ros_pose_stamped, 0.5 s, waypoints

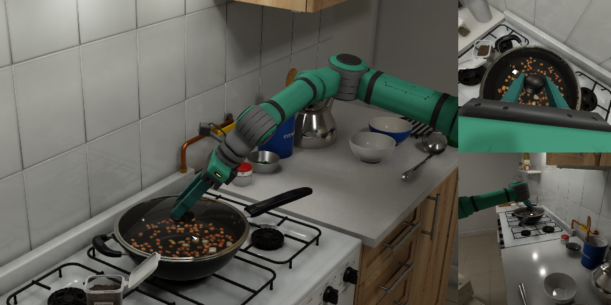R 136 774 171, 17 60 -78, 96 -28 0, 53. Camera -1392 945 983, 90 -17 -40, -17 -98 2
pose: {position: {x: 0.1357, y: 0.7740, z: 0.1706}, orientation: {x: -0.755, y: -0.566, z: -0.264, w: 0.200}}
gripper: {position: 0.0530}

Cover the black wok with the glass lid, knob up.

pose: {position: {x: 0.1358, y: 0.7739, z: 0.1686}, orientation: {x: -0.755, y: -0.565, z: -0.264, w: 0.201}}
gripper: {position: 0.0843}
